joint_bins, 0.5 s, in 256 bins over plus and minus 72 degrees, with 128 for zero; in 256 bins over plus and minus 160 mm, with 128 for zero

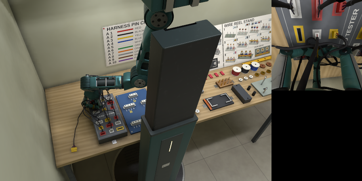R joints -67 4 82 -33 -90 -79, 238 274 831, -9 8 -99, -84 52 12, 11, tips 0 -14 136, 11 7 137, -12 7 136. Torso joints 828. Base. Camera -630 386 1924, 61 -26 -75, -38 -93 2

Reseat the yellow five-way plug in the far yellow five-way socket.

118 130 121 118 123 137 0 128 128 128 128 128 128 128 128 128 128 128 128 128
